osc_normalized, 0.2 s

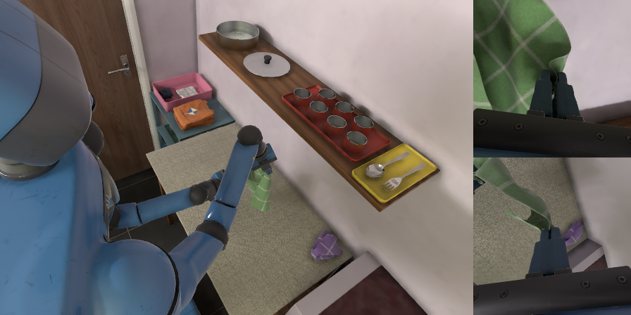R 615 79 365, 44 -8 -90, 86 -25 44, 2. L 577 192 226, 97 13 -22, -5 94 33, 9. Base. Camera 122 -367 1147, 40 53 -75, 84 -54 7

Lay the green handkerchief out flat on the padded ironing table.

[-0.004, -0.078, -0.006, -0.011, -0.023, 0.078, 0.98, -0.002, 0.005, 0.038, 0.119, 0.098, -0.118, 0.90, 0.000, 0.000, 0.000]
